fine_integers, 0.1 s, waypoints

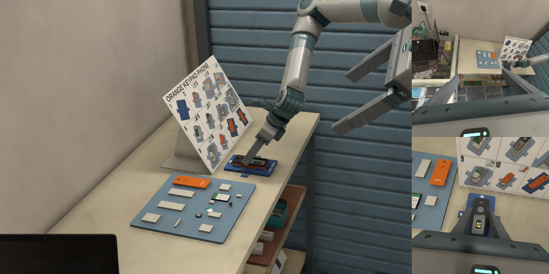R 461 -556 887, 42 -36 -84, -65 -76 0, 49. L 515 110 1360, 38 -65 -66, -61 -71 34, 128. Base. Camera 996 878 1757, -24 -86 -46, -95 30 -8
46071,-55577,88683,26557,-9865,7943,4896,51451,11003,136042,23472,-6765,7959,12800,0,0,0

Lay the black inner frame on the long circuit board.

46076,-55593,88624,26663,-9811,7816,5896,51488,10975,136021,23469,-6759,7971,12800,35,-38,7
